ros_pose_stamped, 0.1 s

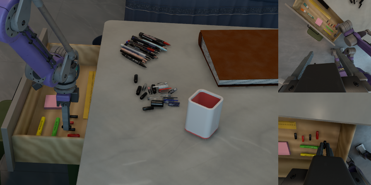R 484 95 82, -1 0 -100, -71 -71 0, 9. L 400 248 533, 0 0 -100, 0 -100 0, 80. Camera -150 -820 979, 59 57 -57, 72 -70 5
right_pose: {position: {x: 0.4836, y: 0.0953, z: 0.0824}, orientation: {x: 0.924, y: -0.382, z: -0.002, w: 0.002}}
right_gripper: {position: 0.0088}
left_pose: {position: {x: 0.4004, y: 0.2483, z: 0.5329}, orientation: {x: 1.000, y: 0.000, z: 0.000, w: 0.000}}
left_gripper: {position: 0.0800}

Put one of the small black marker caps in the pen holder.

right_pose: {position: {x: 0.4836, y: 0.0953, z: 0.1384}, orientation: {x: 0.924, y: -0.382, z: -0.002, w: 0.002}}
right_gripper: {position: 0.0065}
